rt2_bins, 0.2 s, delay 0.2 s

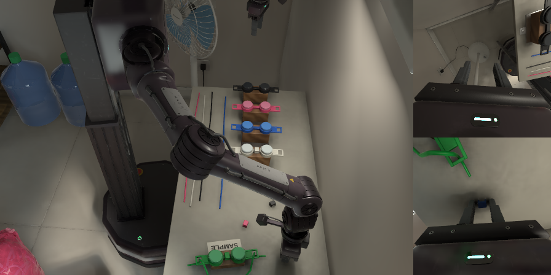R 415 -568 18, 0 0 -100, 35 94 0, 30. L 501 290 196, 0 0 -100, -55 -83 0, 47. Base. Camera 133 -992 1057, 8 65 -76, 99 -13 -1

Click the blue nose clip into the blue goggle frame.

0 128 128 128 128 128 128 255 128 128 128 128 128 128 145 128 128 128
